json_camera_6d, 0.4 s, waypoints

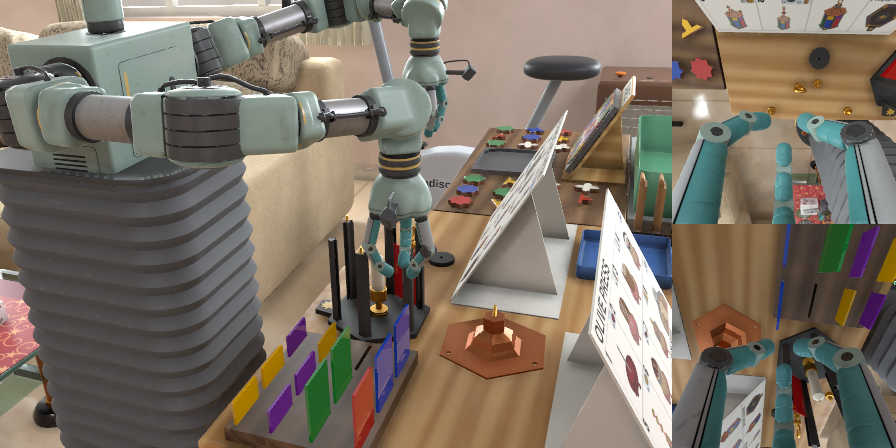R 99 63 1040, 5 92 39, -71 -25 66, 24, tips 0 -20 146, 17 10 146, -17 10 146. L 185 -201 1428, 5 92 40, 15 38 -91, 33, tips 0 25 146, 21 -12 147, -21 -12 147. Base. Camera 1412, -6 -92 -40
{"right": {"position": [0.099, 0.063, 1.040], "rotation": [-0.703, 0.313, -0.638, -0.709, -0.245, 0.661], "gripper": 0.024, "thumb": [0.000, -0.020, 0.146], "index": [0.017, 0.010, 0.146], "middle": [-0.017, 0.010, 0.146]}, "left": {"position": [0.185, -0.201, 1.428], "rotation": [0.987, -0.110, 0.118, 0.152, 0.385, -0.910], "gripper": 0.033, "thumb": [0.000, 0.025, 0.146], "index": [0.021, -0.012, 0.147], "middle": [-0.021, -0.012, 0.147]}, "base": [0.000, 0.000, 0.000]}

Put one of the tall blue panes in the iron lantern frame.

{"right": {"position": [0.094, 0.102, 1.016], "rotation": [-0.375, 0.387, -0.842, -0.926, -0.108, 0.363], "gripper": 0.024, "thumb": [0.000, -0.019, 0.147], "index": [0.017, 0.010, 0.146], "middle": [-0.017, 0.010, 0.146]}, "left": {"position": [0.185, -0.201, 1.427], "rotation": [0.987, -0.109, 0.118, 0.152, 0.385, -0.910], "gripper": 0.034, "thumb": [0.000, 0.024, 0.146], "index": [0.021, -0.012, 0.147], "middle": [-0.022, -0.013, 0.147]}, "base": [0.000, 0.000, 0.000]}
